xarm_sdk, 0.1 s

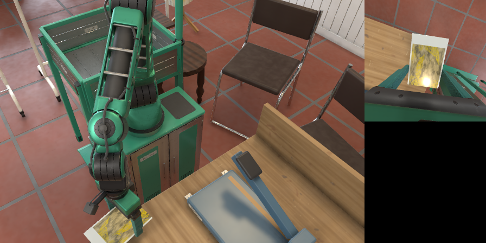R 643 -348 67, 0 0 -100, -98 -19 0, 109. Camera 1083 -463 953, -54 40 -74, 59 81 0
arm.set_servo_cartesian([642.7, -347.5, 66.9, 180.0, 0.0, -79.1])
arm.set_gripper_position(725)

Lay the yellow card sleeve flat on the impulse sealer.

arm.set_servo_cartesian([649.2, -337.6, 66.8, 179.9, 0.1, -72.1])
arm.set_gripper_position(686)
